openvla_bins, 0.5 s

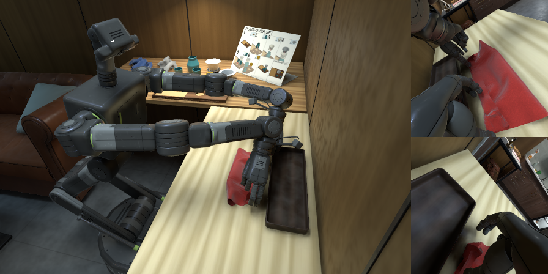R 165 183 851, -10 78 62, -26 58 -77, 74, tips 15 2 124, 24 90 126, 6 91 125, -10 40 66, -22 40 58. L 222 66 1003, -10 78 62, 26 -58 77, 75, tips 15 -1 125, 24 -91 126, 7 -91 126, -10 -40 66, -22 -40 58. Base. Camera 696, -7 -81 -59

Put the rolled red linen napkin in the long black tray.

116 110 115 129 80 81 199 128 128 128 128 128 128 128 128 128 128 128 128 128 127 129 118 107 119 127 77 84 200 128 128 128 128 128 128 128 128 128 128 128 128 128 129 129 128 128 128
